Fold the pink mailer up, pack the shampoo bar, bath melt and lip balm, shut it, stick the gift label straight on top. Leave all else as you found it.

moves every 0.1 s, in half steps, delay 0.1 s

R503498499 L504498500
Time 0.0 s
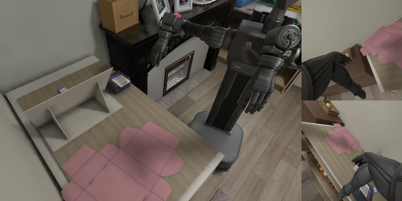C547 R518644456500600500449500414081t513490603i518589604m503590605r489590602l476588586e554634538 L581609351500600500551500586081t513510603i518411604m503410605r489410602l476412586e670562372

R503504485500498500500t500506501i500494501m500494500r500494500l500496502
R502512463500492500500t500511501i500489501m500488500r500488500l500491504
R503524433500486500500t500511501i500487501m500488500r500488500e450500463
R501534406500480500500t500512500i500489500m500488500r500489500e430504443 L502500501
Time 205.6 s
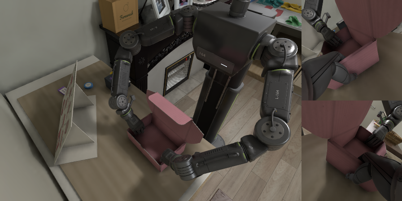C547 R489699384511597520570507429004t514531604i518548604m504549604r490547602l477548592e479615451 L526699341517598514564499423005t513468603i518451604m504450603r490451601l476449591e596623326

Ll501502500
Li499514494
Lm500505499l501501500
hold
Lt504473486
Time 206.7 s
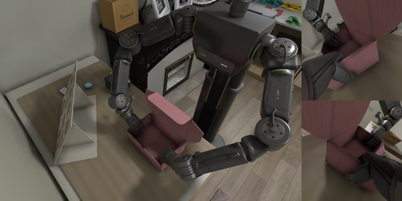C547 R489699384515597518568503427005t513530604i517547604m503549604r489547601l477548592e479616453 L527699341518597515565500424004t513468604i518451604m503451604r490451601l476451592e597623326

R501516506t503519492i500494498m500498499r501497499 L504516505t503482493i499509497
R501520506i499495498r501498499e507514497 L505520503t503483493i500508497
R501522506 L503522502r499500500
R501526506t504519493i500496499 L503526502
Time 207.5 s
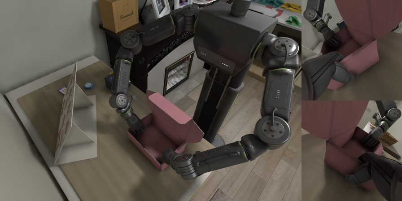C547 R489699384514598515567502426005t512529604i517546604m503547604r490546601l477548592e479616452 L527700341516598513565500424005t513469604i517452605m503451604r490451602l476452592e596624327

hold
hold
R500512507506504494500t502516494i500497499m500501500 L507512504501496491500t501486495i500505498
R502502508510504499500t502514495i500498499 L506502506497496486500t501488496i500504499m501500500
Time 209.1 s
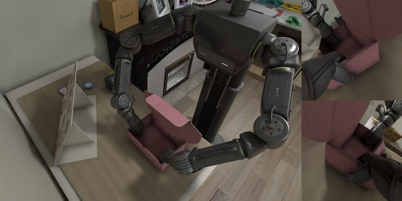C547 R489700384509597521566511425006t512529604i517548605m503549604r489548602l477548592e479614450 L527700342522597507566490426007t513470604i517452604m503450604r490451602l476452592e594621327

hold
Rt501507498r500499500 Lt501494498i500501500
Rt500502499i500499500 Lt500498499
Rt500499500i500501500m500501500r500501500l500501500 Lt500501500i500499500m500499500r500499500l500499500
Rt500499500m500502500r500502500l500502500 Lt500501500i500499500m500498500r500498500l500498500
Rt500498500i500502500m500503500r500503500l500503500 Lt500502500i500498500m500497500r500497500l500497500
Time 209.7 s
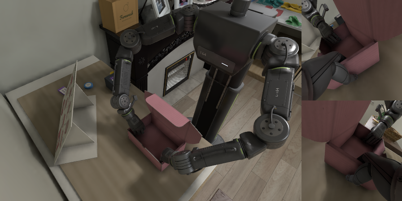C547 R489700384509597521566510425009t512528604i517549604m503550604r489548602l476549591e479614450 L527700342522597507566491426009t512472604i517451604m503450604r490451601l476451592e595621326

Rt500498500i500503500m500503500r500504500l501503500 Lt500502500i500497500m500496500r500496500l500497500
Rt500494500i500507501m500506501r500505500l500507500 Lt500507500i500493500m500493501r500495500l500493500
Rt500493500i500507501r500511500l501508500 Lt500507500i500493501m500491501r500493501l500492500
Ri500506501m500505501r500511500l501508500 Lm500491501r500491501l501492500
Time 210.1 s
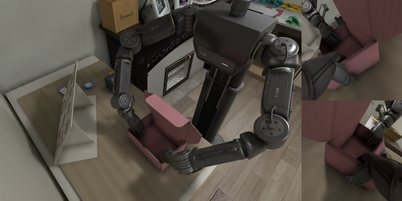C547 R489700384509597521566511425019t512523604i517555605m503554604r489552601l476555592e479614450 L527700342521597507567491426020t512477604i517445605m503445604r490447601l475444592e595621326

Rm500505501r500510501l501505500 Li500497501m500491502r500490501l502495500
Ri500502500m500505502r500508501 Lm500492502r499490501
Rm500505502r500507501 Lr499491501
R501516506m500505502r500507502 L507516504m500493503r499492502
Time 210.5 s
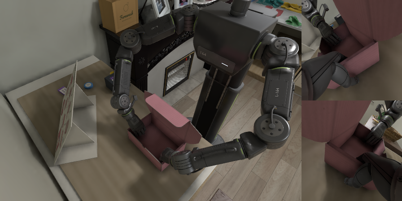C547 R489700384509597521566511425024t512520604i517558605m503556604r490559601l476560592e479614450 L527700342522597507567491426025t512479604i517442605m503441604r490441601l476440592e595621326

R501496506m500506502 L505498503m500493503
R500468504503500495500 L503474502503502495500m500493503
R491428496496500495500m500505502e484460521 L496438495504502500500
R480388490487500494500t501498500i500503500m500504500r500503500l500504500e479442529 L488400485506500509500t500503500i500496500m500492501r500495501l500496500
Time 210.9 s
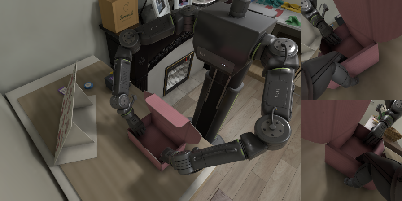C547 R488697384510597522566510425027t512520604i517558605m503561606r490564603l477560592e478612452 L527698341523597508566491425029t512480604i517442605m503435607r489435603l477440592e596619325

R472362489482504495500t501492500i500509500m500506499r500504499l501508500e477434542 L486374477506498516500t500505500i500495500m500500499r500500499l500495500
R464354496481508497500t500487500i500514500m500511499r500508499l500514500e479434551 L489368469504494519500m500502499r500502499
R453358517485520497500t500483500i500517500m500514499r500513500l500516498e480432568 L507388457502482516500m500504499
R443366540491532499500t500481500i500515500m500517500r500516500l500515496 L525412447500468512500
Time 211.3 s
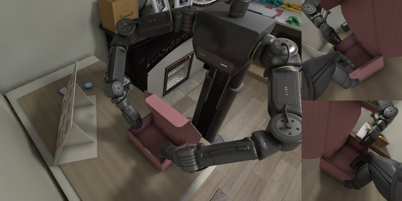C547 R483676383512598512563502422051t512508605i517572606m503572605r490573602l477574592e474601460 L525679337514598511569498427035t512484604i517437606m503435606r489435602l477435592e602611321

R439372558497540498500i500511500m500514500r500511500l500511496 L544436443500458507500
R438374570498546499500t500491500i500506500r500508500 L554446442500454504500e588462481
R441374574499546497500i500505500 L559452443499452502500
R439374575500548500500e514440604 L559456443499452502500
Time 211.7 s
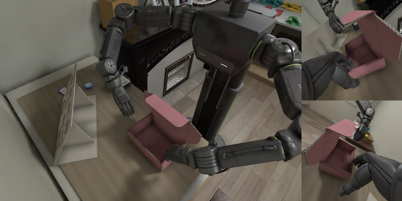C547 R474656392515599507544500410079t512493604i518584606m503586605r490586602l476585587e473590477 L531669328508599512583500445035t512484604i517437606m503436606r489436602l477435592e616605317

R438376574501548498500e520446598 L556460446499454502500
R436376573501548498500e524452592 L550464452499458502500
R436374573501548498500e527462584 L535474468499470502500
R438376574500548500500e528470578 L521486483
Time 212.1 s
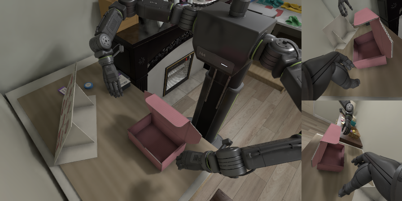C547 R464637403517599503520500402080t512493604i518585605m503586605r490586602l477585587e476582492 L539664320504599513594500465035t512484604i517437606m503436606r489436602l477435592e628600317

R436382577500548500500e530478574
R432394580500550500500e529486566
R431412581500552500500e529492562
R430432583500554500500
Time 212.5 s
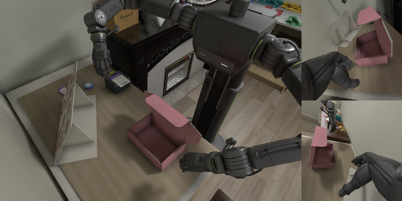C547 R454620415517599498494499400080t512493604i518585605m503586605r490586602l477585587e481580504 L540663319504599513595501468035t512484604i517437606m503436606r489436602l477435592e629600317

R430454583500554500500
R428472582500554500500
R428484582502554501500
R428492582502554501500
